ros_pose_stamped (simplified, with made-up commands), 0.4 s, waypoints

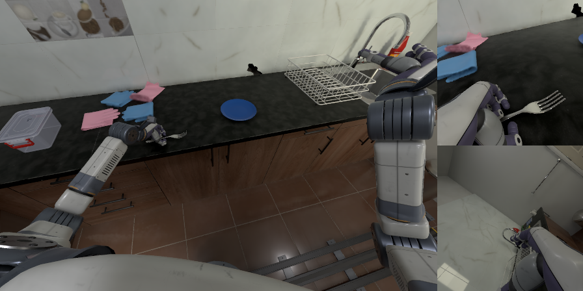R 596 -299 1284, 97 22 9, 22 -97 4, 96, tips 15 -12 123, 21 106 124, 4 106 125, -13 107 122, -28 104 102. L 599 364 857, 20 -44 -88, -91 -42 1, 14, tips 17 -27 106, 17 -68 108, 6 -43 74, -10 -40 66, -22 -39 60. Base. Camera 126 14 1423, 64 12 -76, 19 -98 0
right_pose: {position: {x: 0.5955, y: -0.2993, z: 1.2845}, orientation: {x: -0.670, y: -0.089, z: -0.734, w: 0.070}}
right_gripper: {position: 0.0960}
right_thumb: {thumb_x: 0.0149, thumb_y: -0.0120, thumb_z: 0.1231}
right_index: {index_x: 0.0211, index_y: 0.1056, index_z: 0.1242}
right_middle: {middle_x: 0.0039, middle_y: 0.1063, middle_z: 0.1253}
right_ring: {ring_x: -0.0126, ring_y: 0.1067, ring_z: 0.1216}
right_little: {little_x: -0.0282, little_y: 0.1044, little_z: 0.1022}
left_pose: {position: {x: 0.5989, y: 0.3636, z: 0.8569}, orientation: {x: 0.817, y: -0.521, z: 0.208, w: 0.138}}
left_gripper: {position: 0.0137}
left_thumb: {thumb_x: 0.0174, thumb_y: -0.0267, thumb_z: 0.1065}
left_index: {index_x: 0.0174, index_y: -0.0676, index_z: 0.1075}
left_middle: {middle_x: 0.0060, middle_y: -0.0431, middle_z: 0.0744}
left_ring: {ring_x: -0.0101, ring_y: -0.0403, ring_z: 0.0663}
left_little: {little_x: -0.0217, little_y: -0.0392, little_z: 0.0599}
base: {forward: 0.0000, left: 0.0000, turn_left: 0.000}

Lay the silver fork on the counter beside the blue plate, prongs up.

right_pose: {position: {x: 0.5961, y: -0.2990, z: 1.2843}, orientation: {x: -0.670, y: -0.089, z: -0.734, w: 0.070}}
left_pose: {position: {x: 0.5989, y: 0.3636, z: 0.8559}, orientation: {x: 0.817, y: -0.520, z: 0.208, w: 0.138}}
left_gripper: {position: 0.0074}
left_thumb: {thumb_x: 0.0174, thumb_y: -0.0307, thumb_z: 0.1065}
left_index: {index_x: 0.0174, index_y: -0.0626, index_z: 0.1075}
left_middle: {middle_x: 0.0060, middle_y: -0.0432, middle_z: 0.0746}
left_ring: {ring_x: -0.0102, ring_y: -0.0402, ring_z: 0.0654}
left_little: {little_x: -0.0214, little_y: -0.0393, little_z: 0.0600}
base: {forward: 0.0001, left: -0.0001, turn_left: 0.000}
